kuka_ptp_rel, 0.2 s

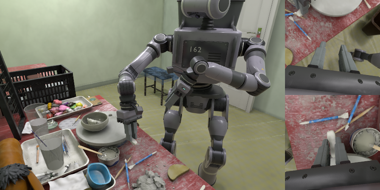R joints 55 29 -42 67 -126 88 -36, 587 -261 92, 19 15 -97, 84 -54 8, 16. L joints 67 -1 -63 80 -112 80 -14, 447 -132 201, 5 -52 -85, -100 -9 -1, 33. Torso joints 314. Camera 1235 -35 586, -88 -24 -41, -27 96 1

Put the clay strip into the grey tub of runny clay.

R: PTP_REL {A1 1.85, A2 -1.02, A3 -0.97, A4 -3.38, A5 -3.68, A6 -0.33, A7 5.68}
R: GRIP(16.0)
